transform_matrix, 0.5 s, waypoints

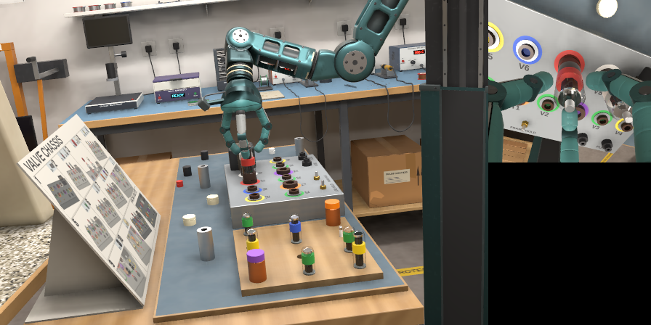R 418 -281 141, -1 0 -100, -76 -65 0, 40, tips 0 -28 152, 24 14 152, -24 14 152. Base. Camera 1274 640 452, -65 -71 -26, -71 69 -10
matrix: 0.647 -0.763 -0.006 0.418 -0.763 -0.647 0.001 -0.281 -0.005 0.004 -1.000 0.141; gripper: 0.040; thumb: 0.000 -0.028 0.152; index: 0.024 0.014 0.152; middle: -0.024 0.014 0.152
base: 0.000 0.000 0.000

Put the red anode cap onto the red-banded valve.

matrix: 0.486 -0.874 -0.003 0.418 -0.874 -0.486 -0.001 -0.295 -0.001 0.003 -1.000 0.231; gripper: 0.025; thumb: 0.000 -0.019 0.150; index: 0.014 0.009 0.149; middle: -0.015 0.008 0.149
base: 0.000 0.000 0.001
